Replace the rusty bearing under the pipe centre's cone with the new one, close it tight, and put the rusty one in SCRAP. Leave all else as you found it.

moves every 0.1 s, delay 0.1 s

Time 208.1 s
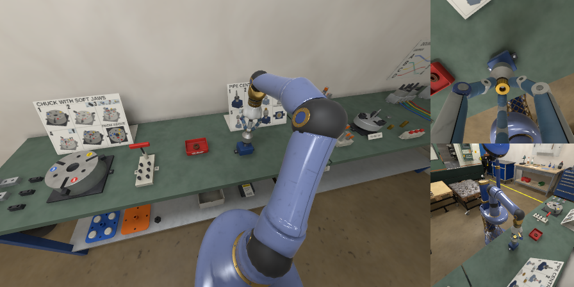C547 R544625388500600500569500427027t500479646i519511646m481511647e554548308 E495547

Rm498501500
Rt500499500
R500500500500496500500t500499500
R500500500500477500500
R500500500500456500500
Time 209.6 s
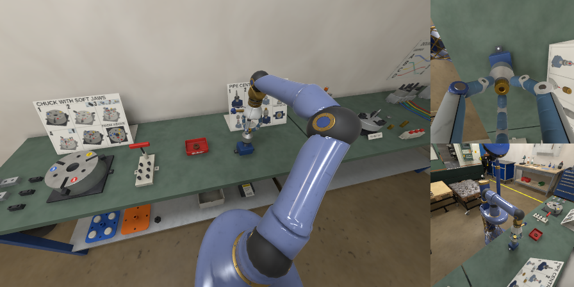C547 R544624388500600501518499598033t500475646i521513647m478512647e568555310 E495547

R500500499499443500500
R501500500500443499500e514512505
R500500500500444499500
R500500500499444499500
R499500500499444500500e511514506
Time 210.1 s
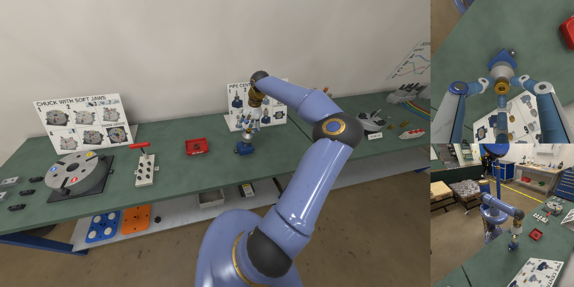C547 R544625388500600500431500573033t500475646i521513647m478512647e574561313 E495547

R499500500500443500500
R501501500500443500500e511515506
R500500500500444499500
R500500500500444499500e508514506
R500500500500443499500
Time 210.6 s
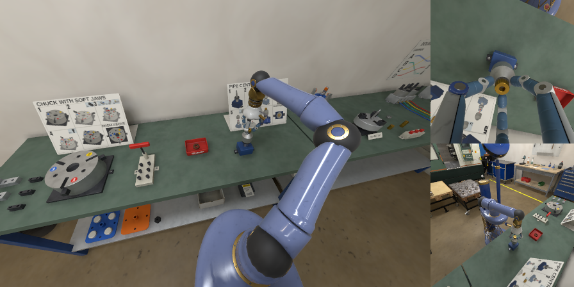C547 R544624388500600500403500477033t500475646i521513647m478512647e580569315 E495547

R500500500500444499500
R499500500500444500500e506513506
R500500499499444500500
R500501500500448499500e505514506
R500500500500467499500
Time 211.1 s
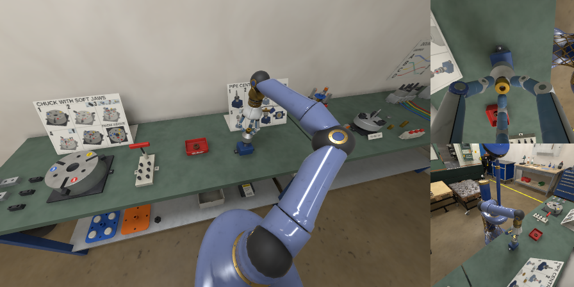C547 R544624388500600500470500405033t500475646i521513647m478512647e583576318 E495547

R500500500500487500500
hold
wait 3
R500500500
R500501500
hold
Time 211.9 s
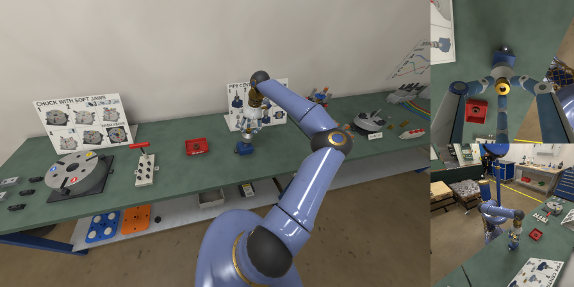C547 R544625388500600500489500401033t500475646i521513647m478512647e583577319 E495547

hold
hold
Rt500505500i496497500m504498500
hold
Rt500505500i496497500m504498500
Rt500505500i496498500m505497500
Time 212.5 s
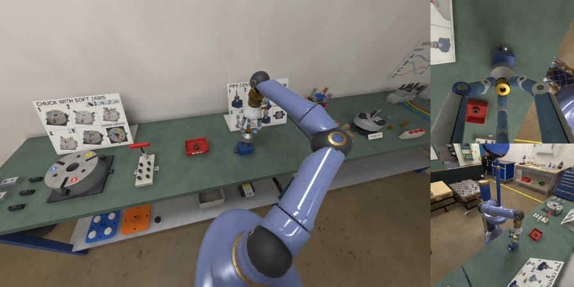C547 R544625388500600500489500401025t500480647i518510647m482510647e583577319 E495547

Rt500505500i499500500
Rt500499500m502499500
Rt500505498i493496497m506496497
Rt500509496i487492494m511494494
R500500500500512500500t500510495i487492493m512493493
R500500500500534500500m511494494
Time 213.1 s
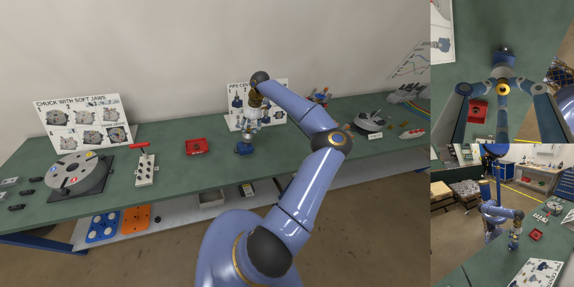C547 R544625388500600500483500401021t500482647i517509647m484509646e583576318 E495547

R500500500500551500500t500509496e496489496
R500499500500556500500t500510495i486493493m512493493
R500499500500557501500t500512495i484492492m513492493
R499499500501557500500t500513494i483492491m515491492e494487494
R500499499500556500500
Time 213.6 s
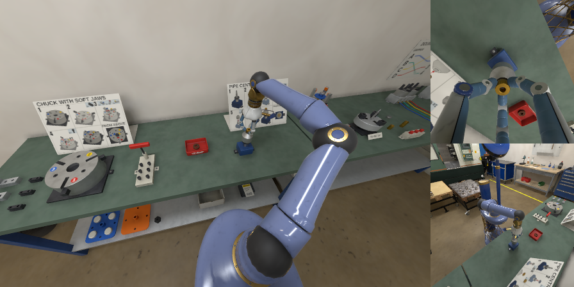C547 R544625388500600500408500460021t500482646i517509646m485509646e580570316 E495547

R500499499500557501500
R499499500501557501500e491487495
R499499500500557500500
R499499500500556500500
R499499500501556500500e490487495
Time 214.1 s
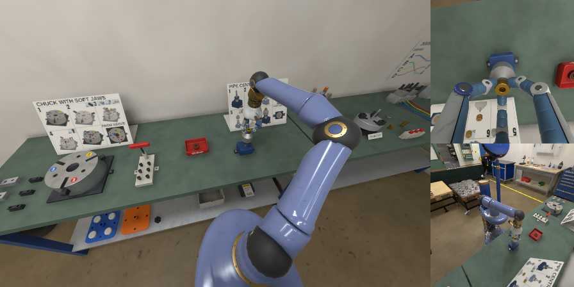C547 R544625388500600500419501559021t500482646i517509646m484509646e575562313 E495547

R499499500501556501500
R499499500500556501500
R499499500500557501500e488489496
R499499500501557500500
R499498500501557500500
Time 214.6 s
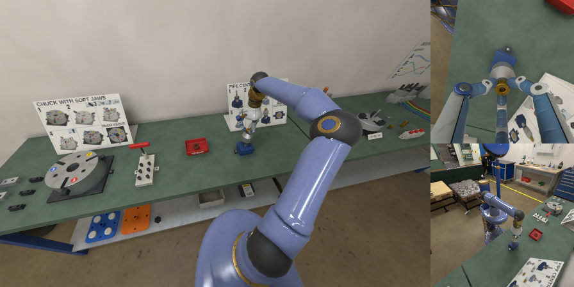C547 R544626388500600500510500599021t500482646i516509646m484509646e568556311 E495547

R499499500501557500500e488491497
R499499501501556501500
R499498501501556501500
R499498501501557501500
R499499501500557500500e488494498
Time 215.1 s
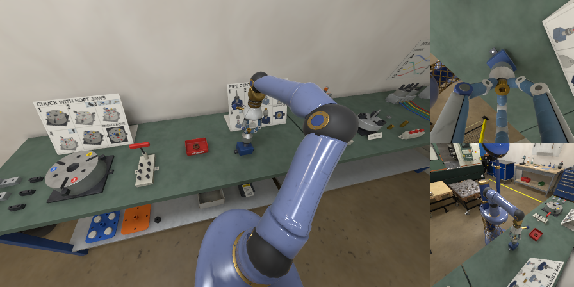C547 R544626388500600500591500541021t500482646i516510646m484509647e561551309 E495547

R499498501500557500500
R500498501501556500500i485491492m517491490
R500498500501556500500
R500498500501555500500e490496498
R500498501501544500500
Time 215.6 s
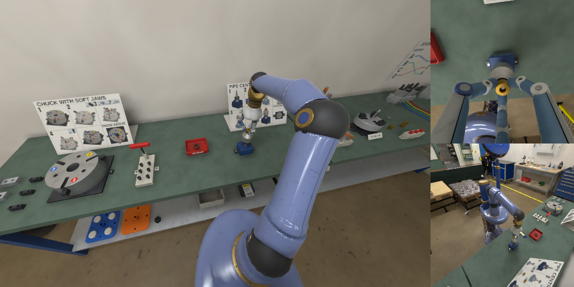C547 R544626388500600500582500442021t500482646i517510646m484510646e555549309 E495547

R500498501500522500500
R500498500500506500500
hold
hold
Rt500506497i491495496m508495496
Rt500501500i499500500m501500500
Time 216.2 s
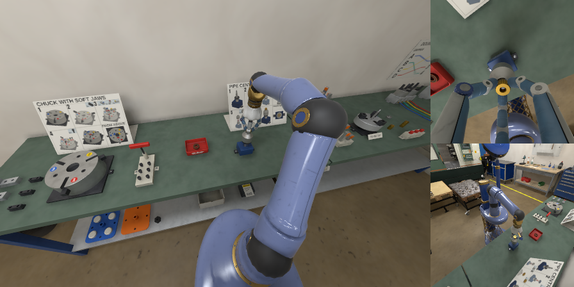C547 R543626388500600500569500427021t500482646i517510647m484510646e554548308 E495547

Rt500499500i501500500m499501500
Rt500499500i501501500m499501500
Rt500498499i502501499m499501499
R500500500t500497499i502501499m498501499
Rt500495500i503502500m496502500
hold
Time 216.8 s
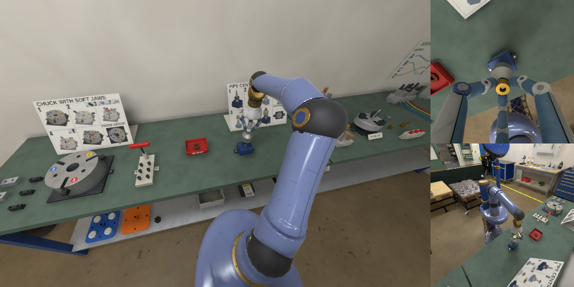C547 R543625388500600500569500427028t500479646i520511646m482511646e554548309 E495547

hold
Rm499500500
R500500500500488500500
R500500500500465500500
R500500500500449500500e512504501
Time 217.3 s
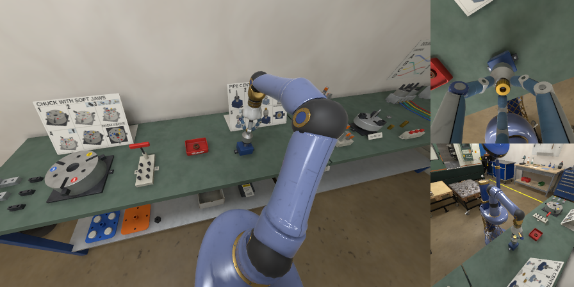C547 R543625388500600500589500454033t500475646i522513647m479512647e555549309 E495547

R500500500500444499500
R500500500500444499500
R500500500499443500500e514507502
R501500500499443500500
R501500500500444500500e514508502
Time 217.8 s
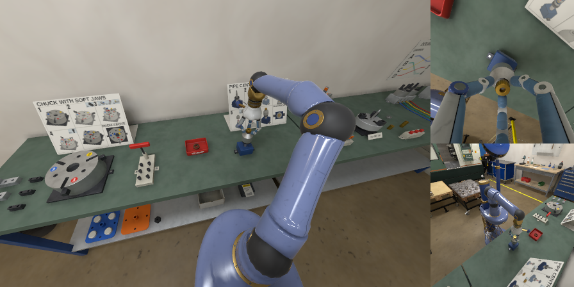C547 R544626388500600500585500553033t500475646i522513647m479512647e562552309 E495547

R499500500500444499500
R500500500499443499500e514510504
R500500500499444500500
R500500500499443500500
R500500500500443500500e514511504
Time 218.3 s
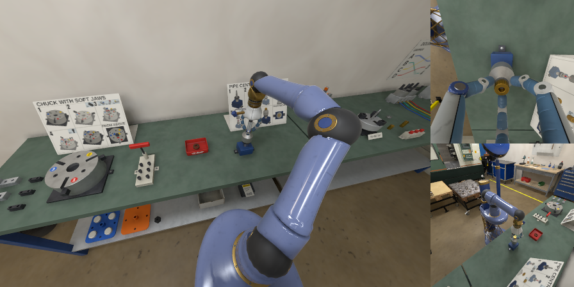C547 R544625388500600500508500600033t500475646i522513647m479512647e569556311 E495547

R500500500500443500500
R500500500500444500500e513513505
R499500499500445499500
R500500500500444499500e511514506
R500500500499444499500
